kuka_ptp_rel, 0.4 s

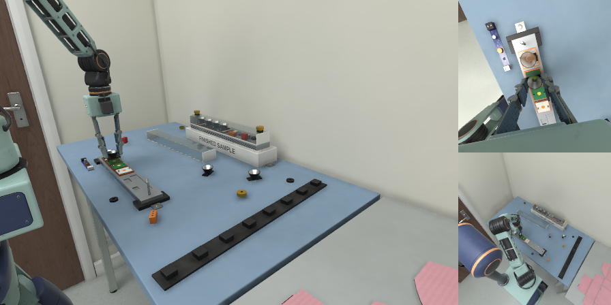R joints -68 37 -25 110 24 38 -60, 339 346 65, 0 0 -100, 100 -3 0, 34. Torso joints 410. Base. Camera 97 -579 355, 59 73 -34, 77 -64 -4

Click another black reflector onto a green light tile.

PTP_REL {A1 0.89, A2 0.34, A3 1.11, A4 0.48, A5 0.44, A6 -1.43, A7 -1.49}
GRIP(23.8)
